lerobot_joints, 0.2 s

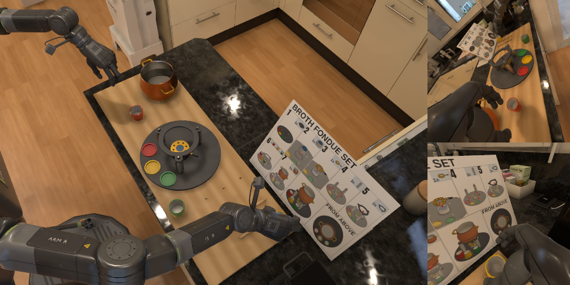R joints 93 47 -123 54 67 -27 106, 688 -490 93, 50 29 -82, 50 -86 0, 66, tips 15 6 125, 23 87 125, 7 88 126, -10 40 66, -22 39 60. L joints 82 63 -75 107 100 -60 -20, 454 209 189, 3 -4 -100, -49 87 -5, 46, tips 15 -16 124, 24 -78 126, 7 -77 125, -10 -40 66, -22 -39 59. Torso joints 386. Base. Camera 312 -687 1074, 30 45 -84, 84 -54 0
{"right_j1.pos": 93.1, "right_j2.pos": 47.1, "right_j3.pos": -123.3, "right_j4.pos": 54.0, "right_j5.pos": 67.4, "right_j6.pos": -26.9, "right_j7.pos": 106.2, "right_grip.pos": 69, "right_thumb_x.pos": 15.3, "right_thumb_y.pos": 6.1, "right_thumb_z.pos": 124.7, "right_index_x.pos": 23.4, "right_index_y.pos": 87.4, "right_index_z.pos": 125.4, "right_middle_x.pos": 6.8, "right_middle_y.pos": 87.7, "right_middle_z.pos": 125.7, "right_ring_x.pos": -10.0, "right_ring_y.pos": 40.4, "right_ring_z.pos": 65.8, "right_little_x.pos": -21.8, "right_little_y.pos": 38.9, "right_little_z.pos": 60.1, "left_j1.pos": 81.7, "left_j2.pos": 62.9, "left_j3.pos": -75.4, "left_j4.pos": 106.8, "left_j5.pos": 100.4, "left_j6.pos": -59.9, "left_j7.pos": -19.8, "left_grip.pos": 48, "left_thumb_x.pos": 14.8, "left_thumb_y.pos": -16.2, "left_thumb_z.pos": 124.3, "left_index_x.pos": 23.7, "left_index_y.pos": -77.6, "left_index_z.pos": 125.8, "left_middle_x.pos": 6.6, "left_middle_y.pos": -77.2, "left_middle_z.pos": 125.4, "left_ring_x.pos": -9.8, "left_ring_y.pos": -40.1, "left_ring_z.pos": 65.8, "left_little_x.pos": -21.6, "left_little_y.pos": -38.6, "left_little_z.pos": 59.3, "t1.pos": 386.0, "forward.pos": 0.0, "left.pos": 0.0, "turn_left.pos": 0.0}

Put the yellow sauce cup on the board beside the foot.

{"right_j1.pos": 92.0, "right_j2.pos": 46.7, "right_j3.pos": -123.1, "right_j4.pos": 53.1, "right_j5.pos": 67.0, "right_j6.pos": -26.2, "right_j7.pos": 106.7, "right_grip.pos": 69, "right_thumb_x.pos": 15.5, "right_thumb_y.pos": 6.6, "right_thumb_z.pos": 124.7, "right_index_x.pos": 23.4, "right_index_y.pos": 87.8, "right_index_z.pos": 125.4, "right_middle_x.pos": 6.7, "right_middle_y.pos": 87.9, "right_middle_z.pos": 125.8, "right_ring_x.pos": -10.0, "right_ring_y.pos": 40.3, "right_ring_z.pos": 65.3, "right_little_x.pos": -21.5, "right_little_y.pos": 38.8, "right_little_z.pos": 60.1, "left_j1.pos": 81.7, "left_j2.pos": 62.9, "left_j3.pos": -75.4, "left_j4.pos": 106.8, "left_j5.pos": 100.4, "left_j6.pos": -59.9, "left_j7.pos": -19.8, "left_grip.pos": 48, "left_thumb_x.pos": 14.6, "left_thumb_y.pos": -16.0, "left_thumb_z.pos": 124.3, "left_index_x.pos": 23.6, "left_index_y.pos": -77.6, "left_index_z.pos": 125.8, "left_middle_x.pos": 6.6, "left_middle_y.pos": -77.2, "left_middle_z.pos": 125.4, "left_ring_x.pos": -9.8, "left_ring_y.pos": -40.1, "left_ring_z.pos": 66.0, "left_little_x.pos": -21.4, "left_little_y.pos": -38.6, "left_little_z.pos": 59.3, "t1.pos": 386.0, "forward.pos": 0.1, "left.pos": -0.2, "turn_left.pos": 0.0}
